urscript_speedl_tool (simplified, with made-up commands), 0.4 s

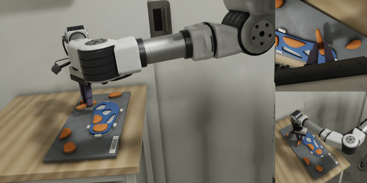R -219 411 1135, 0 100 0, -58 0 81, 17. Base. Camera 471, -4 33 94, 99 11 0

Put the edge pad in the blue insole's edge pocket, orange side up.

speedl(in_tool([-0.016, -0.086, -0.005, 0.00, 0.02, 1.80]), a=5)
rq_move(232)
set_base([0.000, 0.000, 0.000])
